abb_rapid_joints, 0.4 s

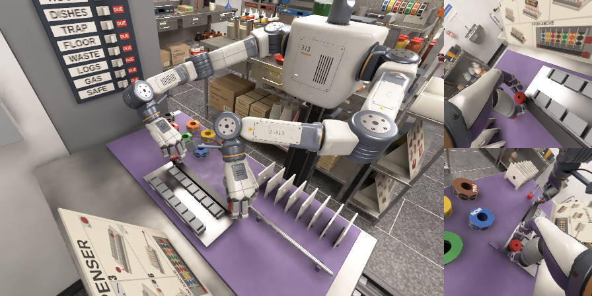R joints 72 26 -63 49 102 -87 -81, 650 -170 63, 0 1 -100, -17 99 1, 33, tips 15 23 124, 24 71 125, 6 71 126, -10 40 66, -22 39 59. L joints 79 12 -85 69 46 -107 117, 653 109 62, 1 0 -100, -43 -90 0, 32, tips 15 -23 124, 24 -70 126, 6 -70 125, -10 -40 66, -21 -39 60. Torso joints 716. Base. Camera 930 323 568, -55 -53 -65, -71 70 4
T_ROB_R: MoveAbsJ [72.3,25.6,-62.9,48.5,102.4,-87.2,-81.2], vmax, fine, tool0;
T_ROB_R: g_MoveTo 32.6;
T_ROB_R: Set_thumb [14.8,23.0,124.3];
T_ROB_R: Set_index [23.9,70.5,125.5];
T_ROB_R: Set_middle [6.1,70.7,125.8];
T_ROB_R: Set_ring [-10.0,39.8,66.0];
T_ROB_R: Set_little [-21.8,39.2,59.1];
T_ROB_L: MoveAbsJ [78.7,12.3,-85.3,69.4,46.0,-106.6,117.1], vmax, fine, tool0;
T_ROB_L: g_MoveTo 31.9;
T_ROB_L: Set_thumb [14.9,-23.2,124.3];
T_ROB_L: Set_index [24.2,-70.1,125.8];
T_ROB_L: Set_middle [6.0,-70.1,125.0];
T_ROB_L: Set_ring [-9.7,-40.3,65.7];
T_ROB_L: Set_little [-21.5,-38.6,59.6];
Set_torso [715.5];
Set_base [0.0,0.0,0.0];

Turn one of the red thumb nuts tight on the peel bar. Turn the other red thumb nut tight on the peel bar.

T_ROB_R: MoveAbsJ [72.3,25.6,-63.1,48.6,102.1,-87.1,-81.2], vmax, fine, tool0;
T_ROB_R: g_MoveTo 32.7;
T_ROB_R: Set_thumb [14.6,22.9,124.4];
T_ROB_R: Set_index [23.8,71.3,125.6];
T_ROB_R: Set_middle [6.1,70.6,125.9];
T_ROB_R: Set_ring [-10.0,39.8,66.2];
T_ROB_R: Set_little [-21.1,39.0,58.3];
T_ROB_L: MoveAbsJ [78.6,12.1,-85.3,69.1,46.2,-107.0,117.1], vmax, fine, tool0;
T_ROB_L: Set_thumb [14.9,-22.7,124.3];
T_ROB_L: Set_index [24.2,-70.3,125.8];
T_ROB_L: Set_middle [6.0,-70.6,125.8];
T_ROB_L: Set_ring [-9.7,-39.9,66.1];
T_ROB_L: Set_little [-21.0,-38.7,59.0];
Set_base [0.1,0.1,0.0];
